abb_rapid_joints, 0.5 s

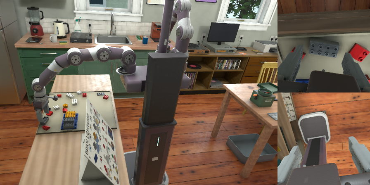R joints -4 -4 21 130 0 33 3, 303 -172 303, 0 0 -100, 0 -100 0, 94. L joints 94 80 3 50 0 46 -23, 18 729 57, 0 1 -100, 95 -31 0, 78. Torso joints 869. Base. Camera -1125 496 866, 82 -28 -50, -28 -96 8
T_ROB_R: MoveAbsJ [-3.5,-4.3,20.6,130.3,0.1,33.5,3.5], vmax, fine, tool0;
T_ROB_R: g_MoveTo 94.0;
T_ROB_L: MoveAbsJ [94.5,80.4,2.9,50.2,0.1,45.9,-22.6], vmax, fine, tool0;
T_ROB_L: g_MoveTo 78.4;
Set_torso [869.2];
Set_base [0.0,0.0,0.0];

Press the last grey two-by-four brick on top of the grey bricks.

T_ROB_L: MoveAbsJ [94.4,85.6,2.2,45.9,0.1,45.6,-22.5], vmax, fine, tool0;
Set_base [0.1,0.1,0.0];
